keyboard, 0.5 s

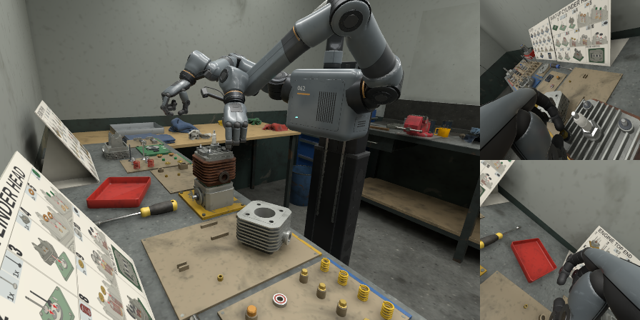R -236 142 987, 0 100 0, -83 0 -56, 9, tips 17 28 107, 26 64 109, 6 43 74, -13 40 67. L -21 199 749, -1 100 1, -18 -1 98, 0, tips 15 -35 107, 25 -53 108, 6 -44 66, -13 -41 58. Base. Camera 379, 1 29 96, 100 -4 0

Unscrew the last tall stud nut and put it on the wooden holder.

L> w3 q26 thumb 0 -2 -1 index -1 3 -1 middle 0 -1 -1 ring 0 -2 -2
